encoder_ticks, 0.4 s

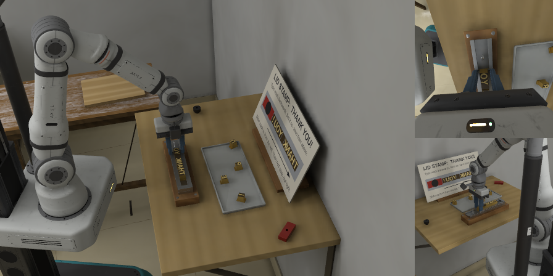R joints -27 7 129 0 44 98, 390 167 63, 0 0 -100, 95 32 0, 28. Torso joints 413. Camera 725 -1154 1242, -13 75 -64, 99 13 -5
1741,2126,3517,2045,2549,3167,28,413

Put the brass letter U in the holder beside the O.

1742,2135,3461,2045,2596,3144,28,413
